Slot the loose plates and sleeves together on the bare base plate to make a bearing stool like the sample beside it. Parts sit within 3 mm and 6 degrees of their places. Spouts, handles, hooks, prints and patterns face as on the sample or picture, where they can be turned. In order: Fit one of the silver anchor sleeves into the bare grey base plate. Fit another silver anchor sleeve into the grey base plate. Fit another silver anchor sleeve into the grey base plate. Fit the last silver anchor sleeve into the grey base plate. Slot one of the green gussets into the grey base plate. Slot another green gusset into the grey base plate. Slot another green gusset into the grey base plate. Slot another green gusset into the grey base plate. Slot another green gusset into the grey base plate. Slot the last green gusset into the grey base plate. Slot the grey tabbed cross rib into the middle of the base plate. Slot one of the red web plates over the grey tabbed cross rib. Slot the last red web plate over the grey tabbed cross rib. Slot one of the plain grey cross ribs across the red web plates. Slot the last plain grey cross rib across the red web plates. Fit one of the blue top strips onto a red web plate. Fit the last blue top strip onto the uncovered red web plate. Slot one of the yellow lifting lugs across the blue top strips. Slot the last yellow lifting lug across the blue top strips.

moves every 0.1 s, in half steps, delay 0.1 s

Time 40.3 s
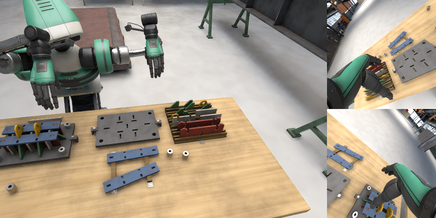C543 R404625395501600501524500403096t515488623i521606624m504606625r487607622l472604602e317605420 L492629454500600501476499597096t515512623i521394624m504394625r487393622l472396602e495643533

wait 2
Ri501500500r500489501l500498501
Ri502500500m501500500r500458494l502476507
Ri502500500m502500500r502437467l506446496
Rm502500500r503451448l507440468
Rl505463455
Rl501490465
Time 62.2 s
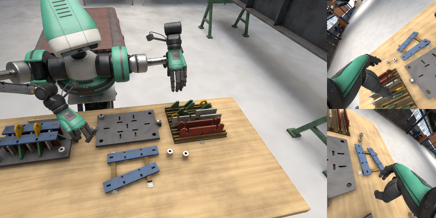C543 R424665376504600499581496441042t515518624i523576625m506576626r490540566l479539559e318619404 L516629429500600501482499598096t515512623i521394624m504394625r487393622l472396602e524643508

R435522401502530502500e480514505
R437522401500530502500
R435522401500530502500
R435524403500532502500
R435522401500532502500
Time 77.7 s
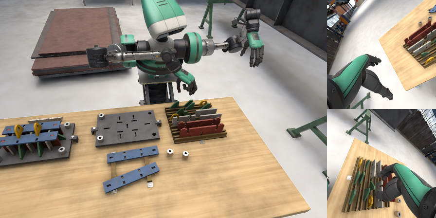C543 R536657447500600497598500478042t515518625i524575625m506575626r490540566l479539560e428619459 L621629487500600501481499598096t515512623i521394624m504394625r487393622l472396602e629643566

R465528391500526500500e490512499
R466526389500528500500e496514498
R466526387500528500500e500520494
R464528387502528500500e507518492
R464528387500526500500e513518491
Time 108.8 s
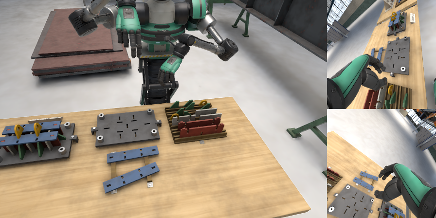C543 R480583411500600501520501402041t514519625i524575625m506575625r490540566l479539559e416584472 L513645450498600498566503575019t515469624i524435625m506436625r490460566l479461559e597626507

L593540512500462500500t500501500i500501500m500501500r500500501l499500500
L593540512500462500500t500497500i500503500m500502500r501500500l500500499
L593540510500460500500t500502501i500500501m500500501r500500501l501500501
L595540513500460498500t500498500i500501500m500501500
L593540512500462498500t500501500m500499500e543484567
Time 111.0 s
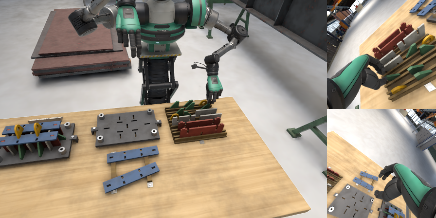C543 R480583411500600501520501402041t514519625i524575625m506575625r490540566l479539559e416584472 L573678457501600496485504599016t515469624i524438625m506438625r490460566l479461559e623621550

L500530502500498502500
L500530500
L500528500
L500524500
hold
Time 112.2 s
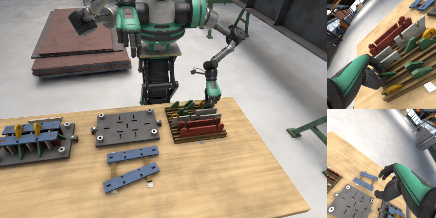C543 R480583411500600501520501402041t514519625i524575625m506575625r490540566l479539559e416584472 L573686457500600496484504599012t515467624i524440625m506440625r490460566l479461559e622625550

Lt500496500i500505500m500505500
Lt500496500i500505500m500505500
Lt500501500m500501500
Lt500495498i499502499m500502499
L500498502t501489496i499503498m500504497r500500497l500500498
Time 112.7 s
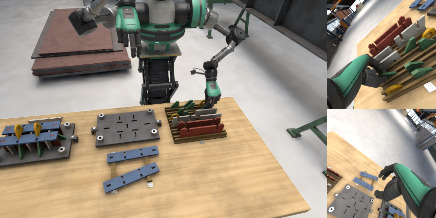C543 R480583411500600501520501402041t514519625i524575625m506575625r490540566l479539559e416584472 L573686457500600496484504599005t515465625i524445626m506445625r490460566l479461559e622625550

L500488500t501484495i499505498m500505497
L500472500t501486495r500500497l501500497
L500448500i498507497m499506497r500500497
L498430500l501499498
L490410497r500500497l500500498e509472487
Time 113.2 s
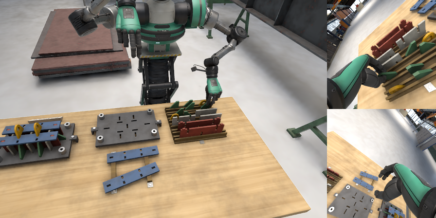C543 R480583411500600501520501402041t514519625i524575625m506575625r490540566l479539559e416584472 L573678457501600496484504599003t515463624i523445625m506445625r490460561l479461556e623622550

L480404495500502500500l500500498e506478478
L464424494500512500500r500499497l500500498e500490474
L449456490500524500500
L433480485500534500500r500499498l500499498
L419492482500538500500
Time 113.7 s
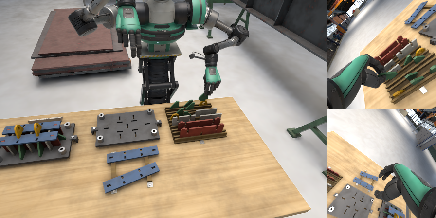C543 R480583411500600501520501402041t514519625i524575625m506575625r490540566l479539559e416584472 L565663456500600496495504600003t515463624i523445625m506445625r490459558l479460553e623620545

L409500482500540500500
L405500481500540500500r499499499l500499499
L407500482500540500500
L407498482500540502500
L407498482500540502500r500499499
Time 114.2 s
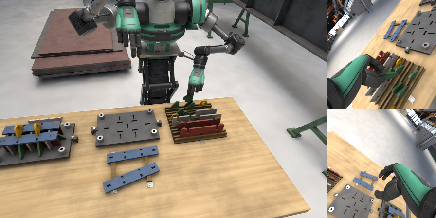C543 R480583411500600501519501402041t514519625i524575625m506575625r490540566l479539559e416584472 L542663451500600497529503596003t515463624i523445625m506445625r490458557l478459551e615628532

L407498480498540500500
L407500480498540500500
L405500481500540502500e450504440
L405498481500538502500
L407498482500538500500
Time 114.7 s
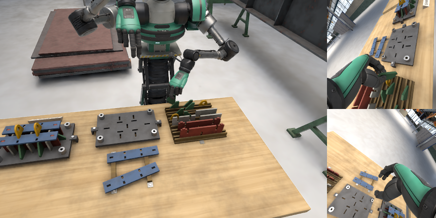C543 R480583411500600501519501402041t514519625i524575625m506575625r490540566l479539559e416584472 L519663446498600497560503580003t515463624i523445625m506445625r490458556l478459551e603632517

L407498482500540500500
L407498482500540502500
L407498482498540502500
L407500482498538502500
L407500482500538500500
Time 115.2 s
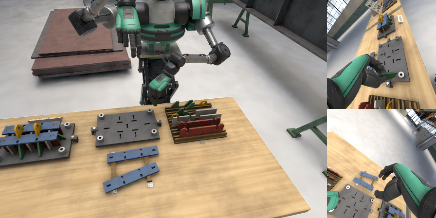C543 R480583411500600501519501402041t514519625i524575625m506575625r490540566l479539559e416584472 L493663440497600498586503552003t515463624i523445625m506445625r490458556l478459551e583631501

L409498482500538500500
L419500484500540500500
L431506485498538502500
L441524488498528502500
L449546490498518502500e445492490
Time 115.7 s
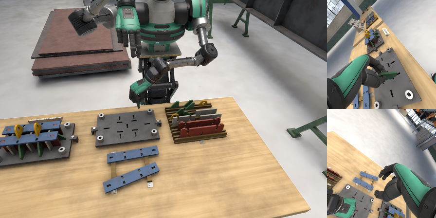C543 R480583411500600501519501402041t514519625i524575625m506575625r490540566l479539559e416584472 L475664436497600499597503524003t515463624i523445625m506445625r490458556l478459551e566627493

L466562496e468490494
L486564495e488490495
L500550498e500496498
L502534500e502498498
L502516502
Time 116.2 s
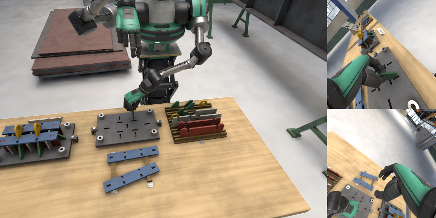C543 R480583411500600501519501402041t514519625i524575625m506575625r490540566l479539559e416583472 L469678435496600499598504519003t515463624i523445625m506445625r490458556l478459551e558625492

hold
hold
L500498500
hold
hold
hold
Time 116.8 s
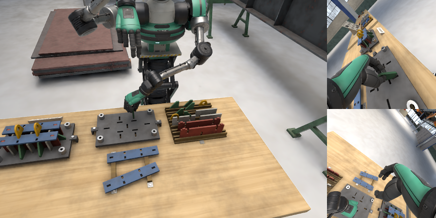C543 R480583411500600501520501402041t514519625i524575625m506575625r490540566l479539559e416583472 L469680435496600499598504519003t515463624i523445625m506445625r490458556l478459551e558625492

L500500502502500500500
L500502502504502500500e496492496
L500506504506504500500e494490496
L500508502506504502500e494492496
L500506504506502502500e496496498
L500504502e496494496
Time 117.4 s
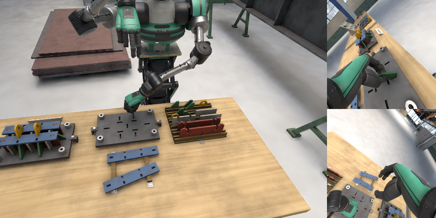C543 R480583411500600501520501402041t514519625i524575625m506575625r490540566l479539559e416583472 L469681436495600503598504517003t515463624i523445625m506445625r490458556l478459551e557624491

L500500502502502500500e496494498
Le498496498
hold
hold
hold
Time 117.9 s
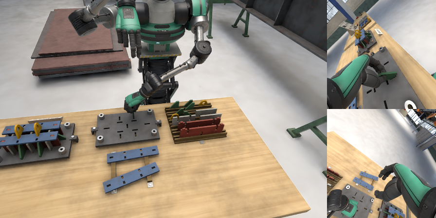C543 R480583411500600501520501402041t514519625i524575625m506575625r490540566l479539559e416584472 L469682436495600504599504516003t515463624i523445625m506445625r490458556l478459551e557623491

hold
L500502500500498500500
L500506502e502496498
L500510502500498500500e502494498
L500510500e500494498
L500512500e498498500
L500512500
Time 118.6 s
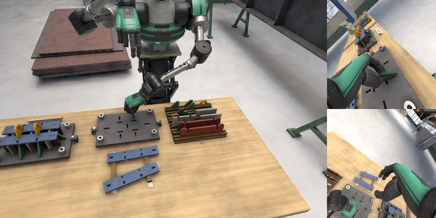C543 R480583411500600501520501402041t514519625i524575625m506575625r490540566l479539559e416584472 L469684436495600504598504517003t515463624i523445625m506445625r490458556l478459551e557622490

L500508500
L500504502
hold
hold
hold
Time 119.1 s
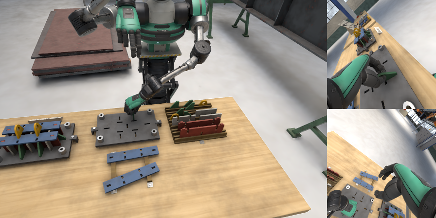C543 R480583411500600501520501402041t514519625i524575625m506575625r490540566l479539559e416584472 L469685436495600504598504517003t515463624i523445625m506445625r490458556l478459551e556623491

Lt500493498i500504499m500504499
L500498500t500499500i500501500m500501500
Lt500501500i500499500m500499500
Lt500501500i499498500m500498500
Lt500501500i500498500m500498500
Lt500502500i500497500m500497500
Lt500503500
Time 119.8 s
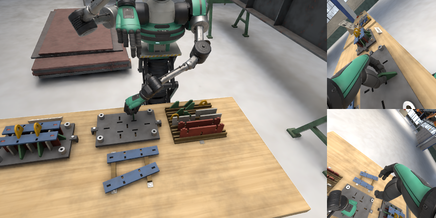C543 R480583411500600501520501402041t514519625i524575625m506575625r490540566l479539559e416584472 L469685436495600504598504517009t515465624i523442625m506442625r490458556l478459551e556623491

Li500497500m500497500r500500501l500500501
Lm500497500r500500503l500500503
R504506504t501507500i500495500m500495500 L500490500t500501500i500498500r500501503l500501503
R513520513t501512500i500490500m500489500 L502472500r500502507l501502505
R524542526t500511500i500489501m500489500 L514450499t500501500l500501503
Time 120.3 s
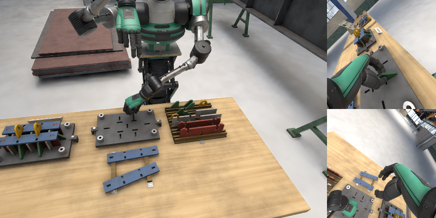C543 R481585412500600501519501402030t515524625i524570625m506570625r490540566l479539559e416584472 L469683436495600504598504517015t515468624i523438625m506438625r490459560l478460555e557622490

R536562537t500503499i499500500m500499499 L532430500r500500504l500500503
R545576543t500508498i499497499m500497499r500501498l500500499 L550430499500490500500r500500502l500500502
R549582547498500500500t500499500i500498500m500499500r500501500l500499500 L556450500500476498500r500500502e572468499
R551586550t500504500i500495500m500496500r500500499l500500499 L568466501502466498500l501500501e582470508
R549588551t501506498i500494499m500496499r500500497l500500498 L586468500502462498500l501500501e593470516
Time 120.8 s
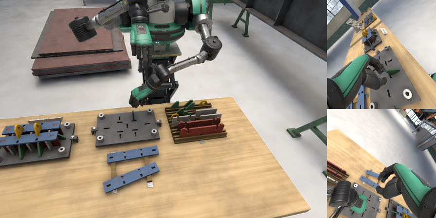C543 R490601421500600500519500402017t515532624i524564625m506564625r490541566l479539559e414591472 L478670436495600503596503528015t515468624i523438625m506438625r490460565l478460558e569617489

R551588552t500500501i500499500m500499500r500500501l500500501 L602464499502462498500e599472525
R551586552500500500500t500501500i500499500r500500501l501500501 L608464499502462498500e596472533
R551586550498500500500t499496501i500502501m500502501r500500502 L608464499500462498500l500501501e590472538
R549586549m500500501 L608464499500462498500
R549588549 L608464499502462498500
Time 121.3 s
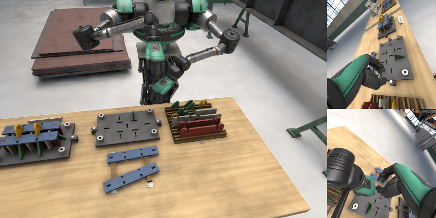C543 R503623433500600498519498402014t515533624i523562625m506563625r490540566l479539559e416600471 L504662436496600502582502558015t515468624i523438625m506438625r490460566l479461559e592609496

R549586549 L608462499502462498500
R551586550498500498500e532534494 L608464499502462496500
R548602557i499491498 L607446491498460498500
R552608564i500484497 L605438487500460500500e551462550
R549590551i500496499 L606462497504460498500
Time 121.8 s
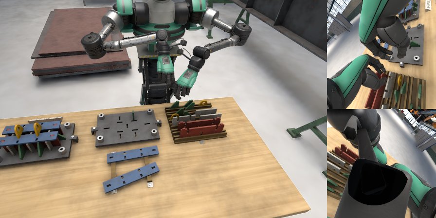C543 R516647447501600497519497402016t515531624i524563625m506562626r490540566l479539559e425612470 L534651436497600501555501583016t515468624i523438625m506438625r490460566l478461560e613602512

R549586549i500499500 L608464497502462498500
R549586549498500500500 L608464499502462496500
R545586545 L608464499502462496500
R537584539i500501500e537536509 L606462499500462498500
R524572526 L606462499500462498500
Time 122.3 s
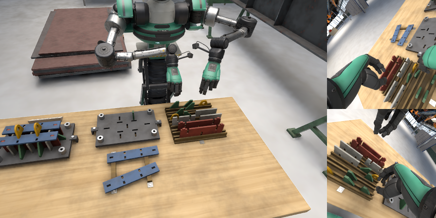C543 R528669459501600496519496402016t515531624i524562625m506562626r490540566l479539559e437624471 L561642435498600501524500597016t515468624i523438625m506438625r490460566l478461560e622598525

R511552513 L606462499500462498500
R504532504 L606464497502460496500
L608464497502460496500
L594468499500464496500e508484523
L572476499500468498500e505486514
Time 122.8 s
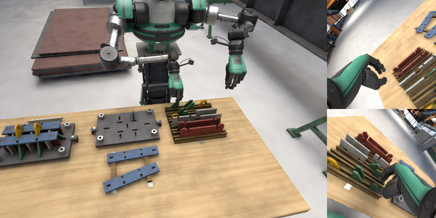C543 R529677460501600496519496402016t515531624i524563625m506562626r490540566l479539559e439627473 L588633435500600501491499600016t515468624i523438625m506438625r490460566l478461560e625594534

L550482501500476498500
L538486501
L526490500
L512494499
hold
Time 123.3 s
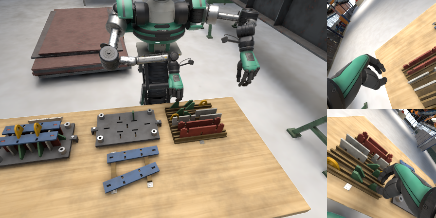C543 R529677460501600496519496402016t515531624i524563625m506562626r490540566l479539559e439627473 L597630435501600501480499598016t515468624i523438625m506438625r490460566l478461560e626593536

L500500500
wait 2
R498512500
R498524498500498502500
R498532498
R500530498
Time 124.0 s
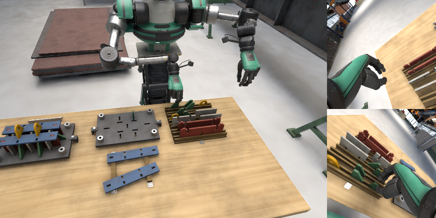C543 R529680460500600496519496402016t515531624i524563625m506562626r490540566l479539559e439627473 L597630435501600501480499598016t515468624i523438625m506438625r490460566l478461560e626593536

R500528500
R500524502
R500516500
R500506500
hold
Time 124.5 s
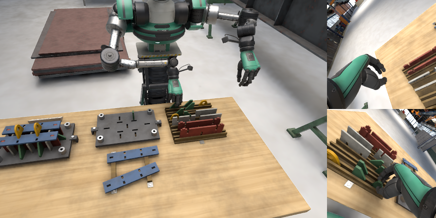C543 R529686460500600496519496402016t515531624i524563625m506562626r490540566l479539559e439630474 L597630435501600501480499598016t515468624i523438625m506438625r490460566l478461560e626593536

hold
Rt500504500i500496500m500494500
R500502500
Rt500504500i500496500m500494499
Rt500504500i500495500m500494499
Rt500504500m500495500
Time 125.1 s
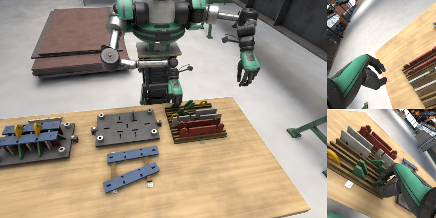C543 R529686460500600496519496402007t515535624i524558625m506556625r490540566l479539559e439630475 L597630435501600501480499598016t515468624i523438625m506438625r490460566l478461560e626593536

Rt500499500i500495500m500501500
Rm500501499
R500498500t501507498i499498499m500496498
R500488500t502514496i499497498m500493498r500500497l500500498
R500472500t502518494i499495497m499492497e499486492
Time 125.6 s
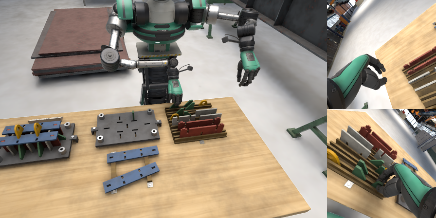C543 R529686460500600496520496402004t515535624i524555625m507555625r490540566l479539559e439630474 L597630435501600501480499598016t515468624i523438625m506438625r490460566l478461560e626593536

R500450500t501516495r500500497l501500497e499478486
R498428500t501515495m499492496r500500497e497472484
R492410497t501514495i498493498l501501498e493468485
R481402491m500491496r500500497l500500498e483462487
R452422477e450462493
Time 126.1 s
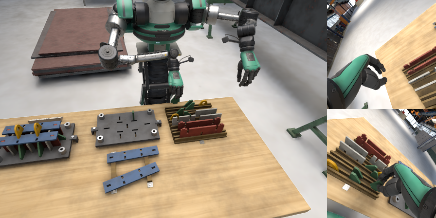C543 R527668459500600496520496402003t515537624i524555625m507554626r490540561l479540555e437623471 L597630435501600501480499598016t515468624i523438625m506438625r490460566l478461560e626593536

R422452465r500501497l500500498e418468504
R401478453e396474521
R395490451e391474533
R395498451r500501498l500501498e393472541
R395500451e398470547
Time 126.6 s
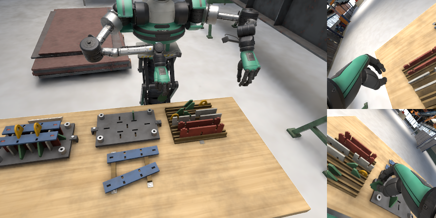C543 R507661450500600496520496402003t515537624i523555625m507554626r490541558l479540553e418617474 L597630435501600501480499598016t515468624i523438625m506438625r490460566l478461560e626593536

R397496451500502500500e406468554
R397496451i499494497m498491495r499501499l500501499e412470560
R397498451e424468561
R395500451e432468561
R395496451e440468562
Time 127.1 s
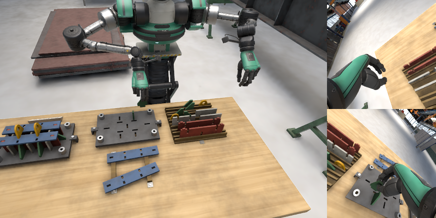C543 R482661437501600497519497402003t515537624i524555625m506554625r490542556l478542551e396609488 L597630435501600501480499598016t515468624i523438625m506438625r490460566l478461560e626593536

R395496451e450468559
R397498451
R397498451
R395500453
R399506453
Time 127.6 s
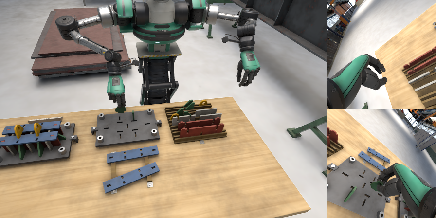C543 R456661424501600497519497402003t515537624i524555625m505554625r490542556l478542551e384602502 L597630435501600501480499598016t515468624i523438625m506438625r490460566l478461560e626593536

R417532460498500500500
R438560472
R465576486
R488572495
R502554500
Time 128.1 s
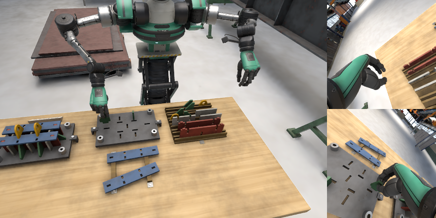C543 R439674417502600496519496402003t515537624i524555625m505554625r490542556l478542551e382603506 L597630435501600501480499598016t515468624i523438625m506438625r490460566l478461560e626593536

R502534502
R500516500
hold
hold
R502498502
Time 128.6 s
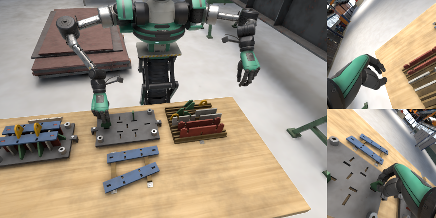C543 R439679416502600496518496402003t515537624i524555625m505554625r490542556l478542551e382604505 L597630435501600501480499598016t515468624i523438625m506438625r490460566l478461560e626593536

hold
hold
Rt500514495i499495498r500501500
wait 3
R500500500502498504500
R502502500502494506500
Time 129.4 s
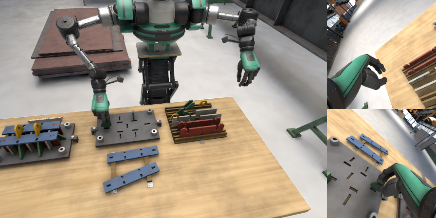C543 R440679417502600496518496402003t515537624i524555625m505554625r490543556l478542551e382604505 L597630435501600501480499598016t515468624i523438625m506438625r490460566l478461560e626593536

R504504502501492508500
R504506502499492508500
R502504502499494510500
R500504500499496508500
R500502500502496504500
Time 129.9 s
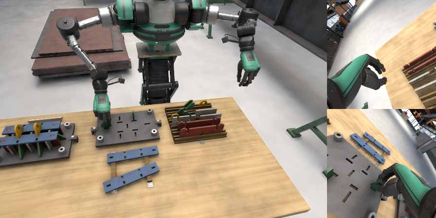C543 R440681417495600497524498403003t515537624i524555625m505554625r490543556l478542551e383605504 L597630435501600501480499598016t515468624i523438625m506438625r490460566l478461560e626593536

R500500500500498502500
hold
hold
Rt499514495m500490494
hold
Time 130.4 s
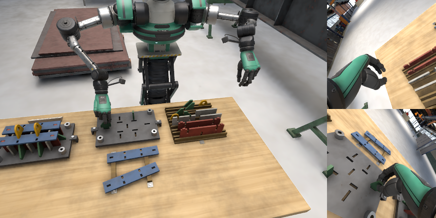C543 R440681417493600496525498403003t515537624i524555625m505554625r490543556l478542551e383605503 L597630435501600501480499598016t515468624i523438625m506438625r490460566l478461560e626593536

hold
R502500500
R502504502500498500500
R502508502
R500510502
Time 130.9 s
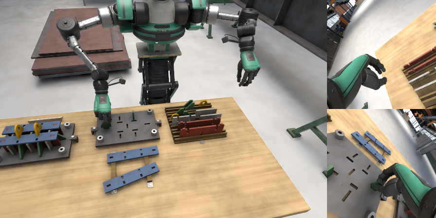C543 R440682417493600496526498404003t515536624i524555625m507553625r490543556l478542551e384605503 L597630435501600501480499598016t515468624i523438625m506438625r490460566l478461560e626593536

R500510500
R500512500
R500510500
R500506500
hold
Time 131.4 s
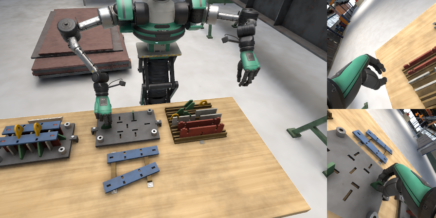C543 R440685417493600496526498404003t515536624i524555625m507553625r490543556l478542551e384606503 L597630435501600501480499598016t515468624i523438625m506438625r490460566l478461560e626593536

hold
Rt499511496i499496499m499493496
Rt500504499i500499500m500497499
R502498500t500499500i500501500m500501500
Rt500499500i500501500m500501500
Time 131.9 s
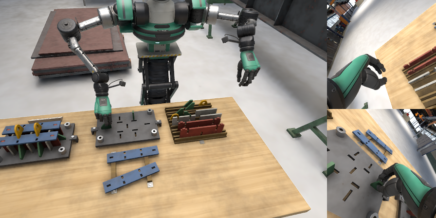C543 R440685417493600496526498404005t515535625i524556625m507554625r490543556l478542551e384606503 L597630435501600501480499598016t515468624i523438625m506438625r490460566l478461560e626593536

Rt500498500i500502500m500502500
Rt500498500i500503500m500502500
Rt500497500i500503500m500503500
Rt500499500m500505500r500499502l500499501
Rr500500504l501498505
R500488502i500501500r500498506l500499504
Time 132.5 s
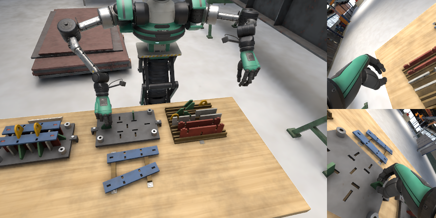C543 R440685417493600496526498404012t514532625i524559625m507559625r490543556l478541551e384606503 L597630435501600501480499598016t515468624i523438625m506438625r490460566l478461560e626593536

R502470502r500499503l501498504
R518452503i500501500r500498504l501499504
R547442511r500498503l501500504
R579448518502502498500r500499503e514498475
R603468523r500500502e525508460
